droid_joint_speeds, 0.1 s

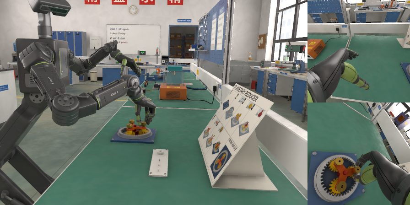R joints 39 46 -40 107 60 -70 -1, 487 -178 69, 0 0 -100, 74 68 0, 30, tips 15 25 124, 24 69 125, 7 69 125, -10 40 66, -21 39 60. L joints 22 69 0 127 74 -73 62, 438 272 254, 12 -53 -84, -98 -22 -1, 96, tips 15 12 123, 21 -106 124, 4 -106 125, -13 -107 122, -28 -104 102. Torso joints 404. Base. Camera 399 -1332 399, 11 97 -20, 99 -11 2

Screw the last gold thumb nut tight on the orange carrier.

[0.44, -0.23, -0.16, -0.90, 1.33, -0.52, -2.42, 0.69, 0.000, 0.000, 0.000, 0.000, 0.000, 0.000, 0.000, 0.000, 0.000, 0.000, 0.000, 0.000, 0.000, 0.000, 0.000, 0.00, 0.00, 0.00, 0.00, 0.00, 0.00, 0.00, 0.00, 0.000, 0.000, 0.000, 0.000, 0.000, 0.000, 0.000, 0.000, 0.000, 0.000, 0.000, 0.000, 0.000, 0.000, 0.000, 0.000, 0.000, 0.000, 0.00]
